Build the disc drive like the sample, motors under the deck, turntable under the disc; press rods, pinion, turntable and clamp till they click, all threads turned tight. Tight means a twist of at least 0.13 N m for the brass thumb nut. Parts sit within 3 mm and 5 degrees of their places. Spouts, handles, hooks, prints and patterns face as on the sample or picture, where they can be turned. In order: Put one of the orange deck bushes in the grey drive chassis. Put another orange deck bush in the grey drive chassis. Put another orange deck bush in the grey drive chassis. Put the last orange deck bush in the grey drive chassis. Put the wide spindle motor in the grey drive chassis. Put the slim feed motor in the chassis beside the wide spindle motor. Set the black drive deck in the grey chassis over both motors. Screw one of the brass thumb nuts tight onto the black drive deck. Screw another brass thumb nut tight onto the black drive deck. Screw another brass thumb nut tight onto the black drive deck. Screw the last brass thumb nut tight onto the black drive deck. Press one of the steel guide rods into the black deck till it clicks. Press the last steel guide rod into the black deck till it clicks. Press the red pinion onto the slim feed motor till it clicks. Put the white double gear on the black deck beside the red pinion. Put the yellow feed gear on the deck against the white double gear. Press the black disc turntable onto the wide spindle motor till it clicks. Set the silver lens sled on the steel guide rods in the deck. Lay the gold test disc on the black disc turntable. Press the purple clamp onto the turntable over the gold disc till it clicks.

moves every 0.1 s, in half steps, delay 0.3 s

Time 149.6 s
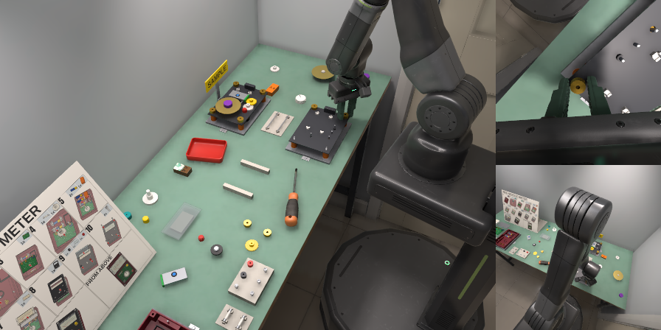C547 R565729503500600500415500447023e566581481

R502500499500590500500
R501500497500606500500
R501500497500608500500
R501500497500608500493
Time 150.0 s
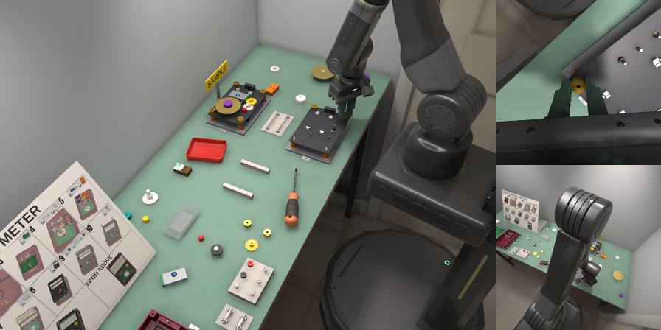C547 R565729503500600500404500473018e566580481

R501500497500610500504
R501500497500610500500
R501500497500608500500
R501500497500608500500
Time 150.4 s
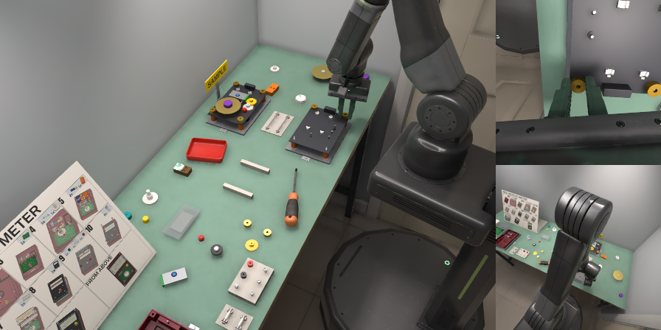C547 R565729503500600500415500553018e566580481

R501500497500610500500
R501500497500610500500
R501500497500610500500
R501500497500608500500
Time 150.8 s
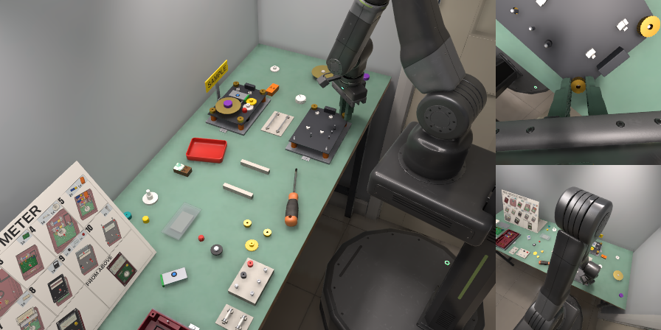C547 R565729503500600500481500598018e566580481

R501500497500608500500
R501500497500610500500
R501500497500610500500
R501500497500610500500
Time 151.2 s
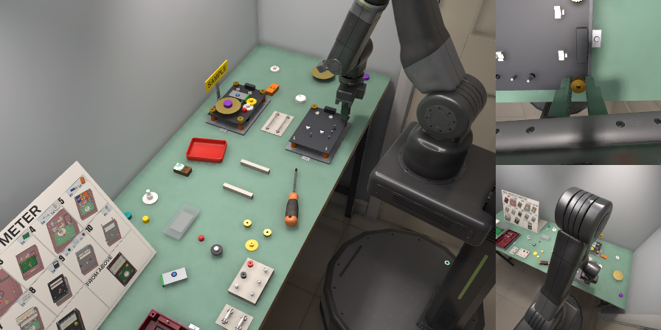C547 R565729503500600500560500580018e566581481

R501500497500608500500
R501500497500608500500
R501500497500610500500
R502500499500610500500
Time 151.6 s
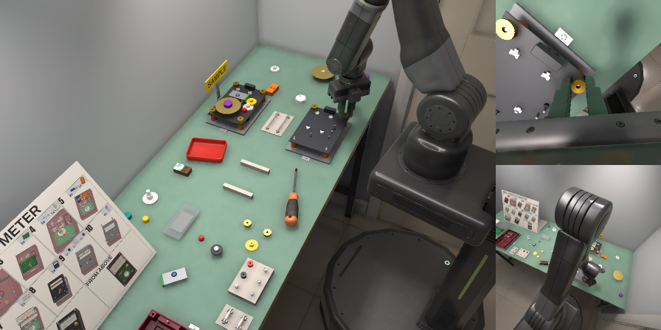C547 R565729503500600500599500510018e566581481

R502500499500608500500
R501500497500608500500
R501500497500610500500
R501500497500610500500
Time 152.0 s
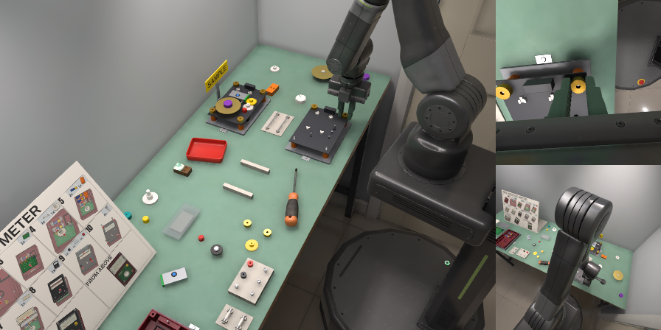C547 R565729503500600500575500434018e566581481

R501500497500610500500
R501500497500610500500
R501500497500602500500
R501500497500562500500
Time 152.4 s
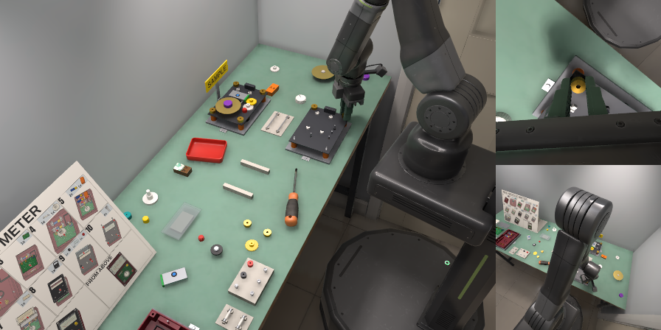C547 R565729503500600500501500400018e566581481

R501500497500522500500
hold
hold
R501500497500492500510
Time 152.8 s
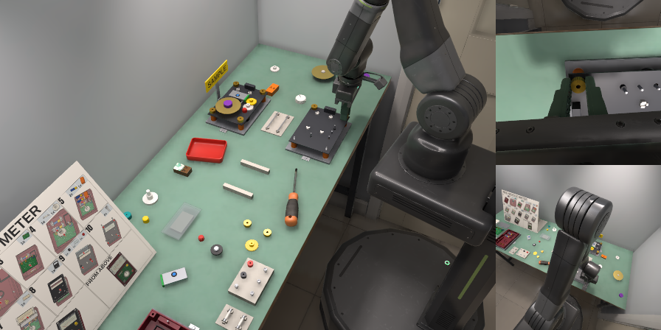C547 R565729503500600500454500411018e566581481

R501500497500480500505
R501500497500446500500
R501500497500410500500
R500500500500392500500
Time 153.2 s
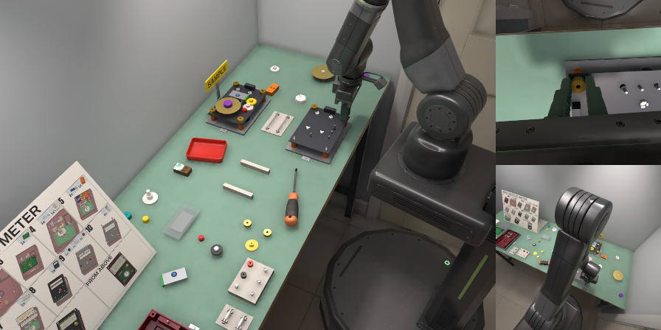C547 R565729503500600500459500409018e566581481

R500498500500390500500
R502498499500390500500
R502500499500390500500
R500500500500392500500
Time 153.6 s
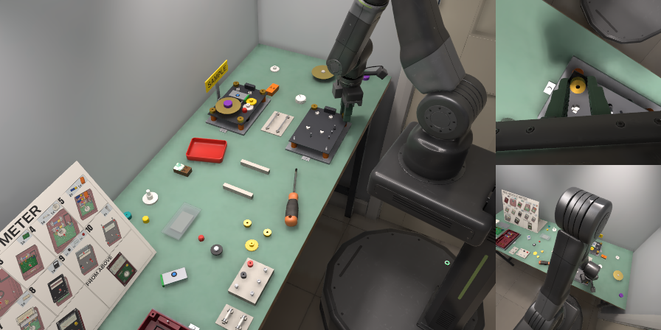C547 R565729503500600500532500405023e566581481

R500498500500392500500
R502498499500390500500
R502500499500390500500
R501500497500392500500
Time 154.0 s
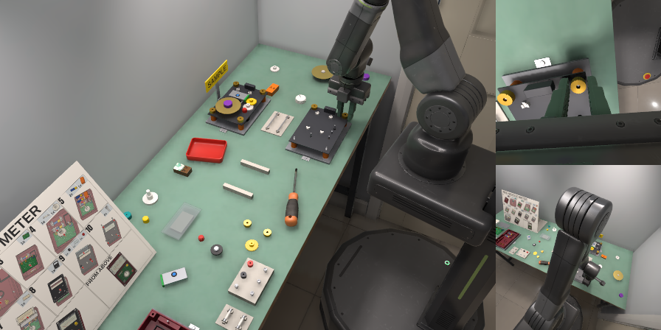C547 R565729503500600500592500460023e566581481

R499500498500392500500
R500498500500390500500
R502498499500390500500
R502500499500392500500
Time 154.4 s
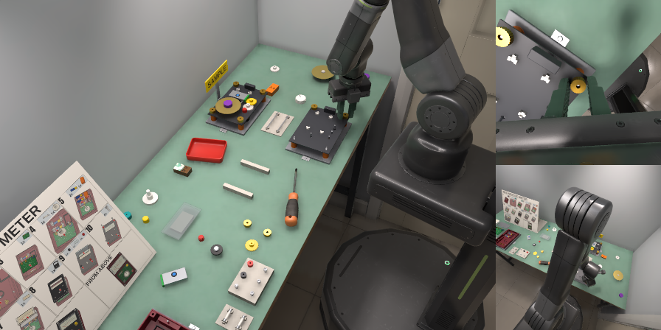C547 R565729503500600500592500540023e566581481

R502500499500392500500
R500500500500390500500
R500498500500390500500
R502498499500390500500
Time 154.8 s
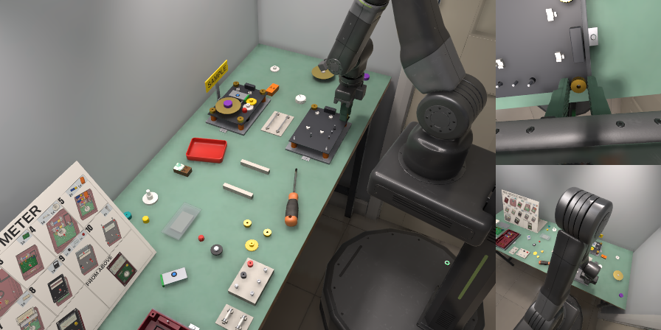C547 R565729503500600500532500595023e566581481

R502500499500392500500
R501500497500392500500
R499500498501390502500
R502498499501390502500
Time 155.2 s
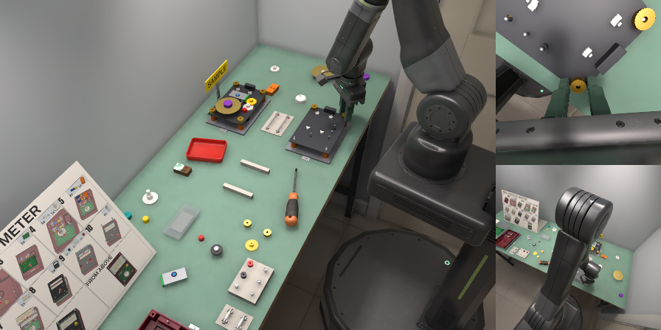C547 R565729503500600500452501588023e566581481

R502498499500392500500
R500500500502392499500
R500500500500390500500
R501498497500390500500
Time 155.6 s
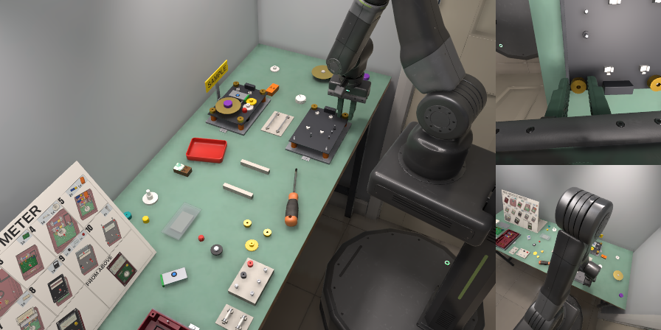C547 R565729503500600500403500524023e566581481

R502498499501400502490
R502500499500442500500
R500500500500496500500
R499500498500550500500
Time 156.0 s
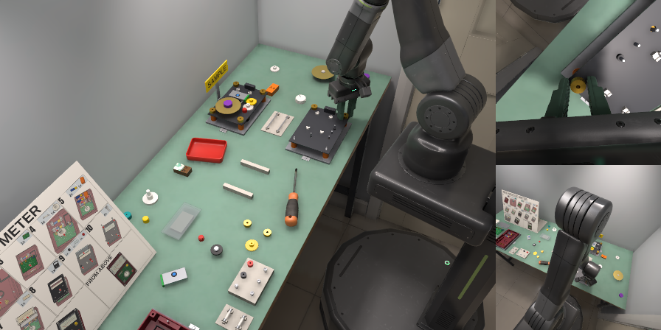C547 R565729503500600500416500446023e566581481

R500500500500590500500
R500500500500606500500
R500500500500610500493
R502500499500610500504
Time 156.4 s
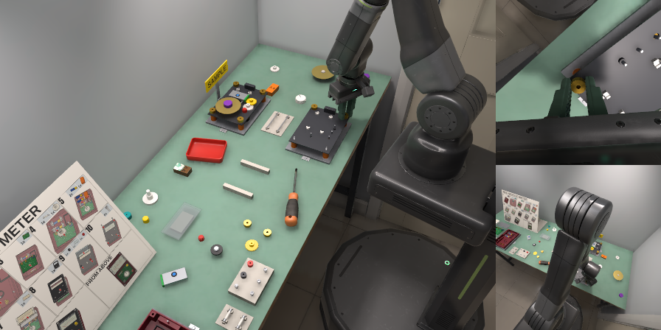C547 R565729503500600500404500473018e566581481

R502500499500608500500
R502500499500608500500
R502500499500610500500
R502500499500610500500
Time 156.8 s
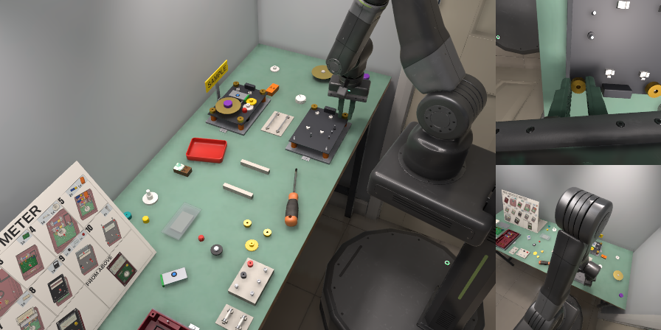C547 R565729503500600500415500552018e566581481

R502500499500610500500
R502500499500608500500
R502500499500608500500
R502500499500610500500
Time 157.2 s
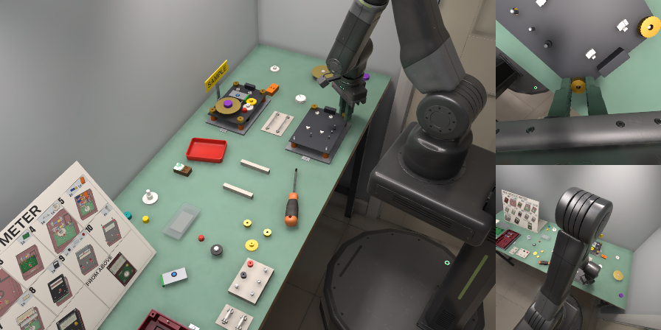C547 R565729503500600500481500598018e566581481

R501500497500610500500
R501500497500608500500
R501500497500608500500
R501500497500610500500
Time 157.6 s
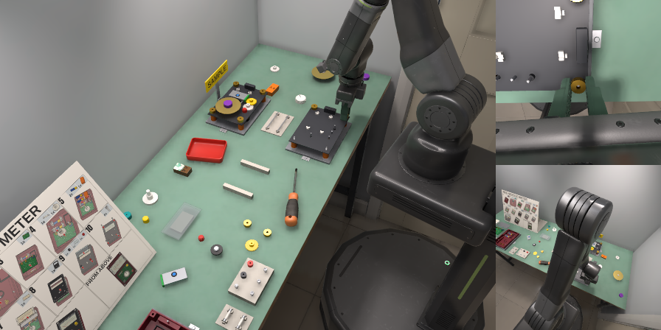C547 R565729503500600500560500580018e566581481

R501500497500610500500
R501500497500610500500
R501500497500610500500
R501500497500608500500
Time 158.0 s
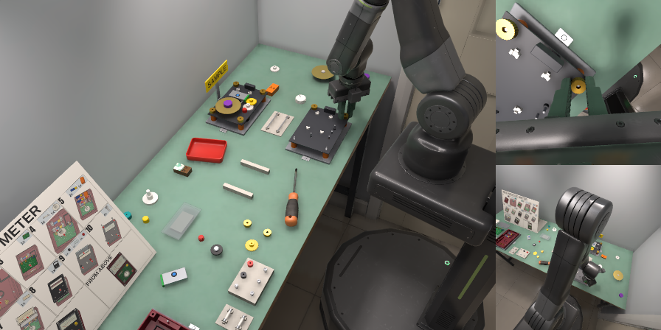C547 R565729503500600500599500510018e566581481

R501500497500608500500
R501500497500610500500
R501500497500610500500
R501500497500608500500
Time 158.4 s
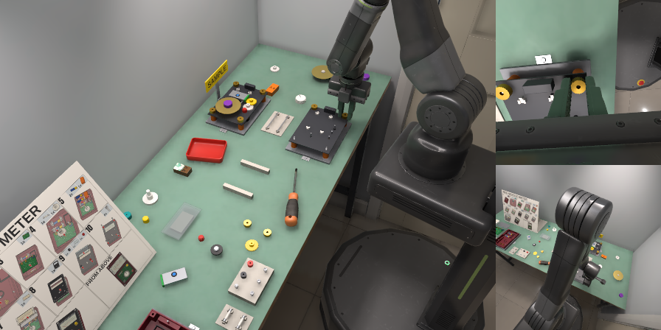C547 R565729503500600500575500434018e565581481

R499500498500608500500
R499500498500610500500
R499500498500602500500
R499500498501562502500
